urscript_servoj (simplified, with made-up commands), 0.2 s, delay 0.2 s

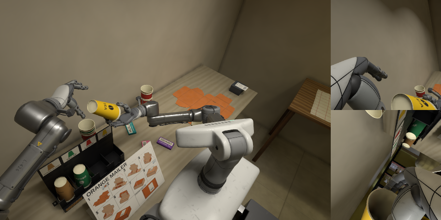R joints 35 55 -52 104 -2 32 -114, 606 -86 470, 18 68 71, 10 71 -70, 74, tips 12 7 134, 25 98 136, 7 98 135, -11 94 131. L joints 65 59 -38 124 73 -46 50, 613 42 605, 7 -61 -79, -73 51 -46, 104, tips 9 10 133, 26 -108 136, 7 -112 136, -10 -44 71. Torso joints 883. Base. Camera 23 317 1164, 42 -60 -69, -74 -66 12
right: servoj([0.6101, 0.9534, -0.9136, 1.8223, -0.0306, 0.5609, -1.9840])
right: rq_move(73)
right: set_thumb([0.012, 0.007, 0.134])
right: set_index([0.025, 0.098, 0.136])
right: set_middle([0.007, 0.098, 0.135])
right: set_ring([-0.011, 0.094, 0.131])
left: servoj([1.1349, 1.0366, -0.6560, 2.1642, 1.2794, -0.8081, 0.8780])
left: rq_move(0)
left: set_thumb([0.009, 0.010, 0.133])
left: set_index([0.026, -0.108, 0.136])
left: set_middle([0.007, -0.112, 0.136])
left: set_ring([-0.010, -0.044, 0.071])
set_torso([0.883])
set_base([0.000, 0.000, 0.0000])

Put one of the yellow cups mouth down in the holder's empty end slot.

right: rq_move(77)
right: set_thumb([0.010, 0.009, 0.134])
right: set_index([0.024, 0.097, 0.136])
right: set_middle([0.007, 0.098, 0.136])
right: set_ring([-0.011, 0.093, 0.131])
left: servoj([1.0762, 0.9843, -0.6772, 2.2441, 1.0289, -0.8570, 1.0725])
left: rq_move(57)
left: set_thumb([0.011, -0.005, 0.134])
left: set_index([0.025, -0.100, 0.136])
left: set_middle([0.007, -0.099, 0.135])
left: set_ring([-0.010, -0.043, 0.070])
set_base([0.000, 0.000, -0.0001])
